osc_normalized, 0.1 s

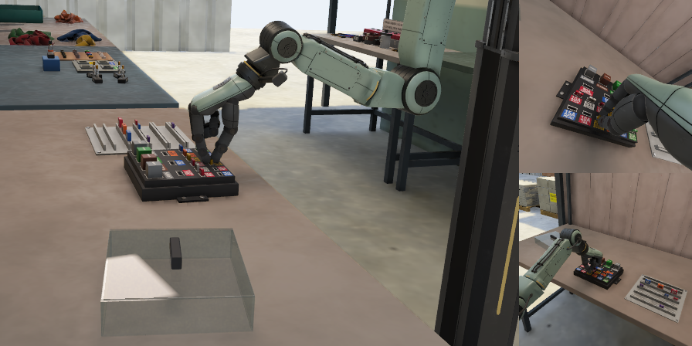R 534 177 907, 3 1 -100, 99 12 3, 0, tips 19 47 148, 23 64 150, 8 54 75, -14 52 67. Base. Camera 464 1461 1269, -2 -96 -29, -100 1 6

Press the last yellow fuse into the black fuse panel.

[0.000, 0.004, 0.021, 0.000, 0.000, 0.000, 1.00, -0.004, -0.021, 0.008, -0.007, 0.019, 0.007, 0.000, 0.000, 0.000, 0.000, 0.000, 0.000, 0.000, 0.000, 0.000]
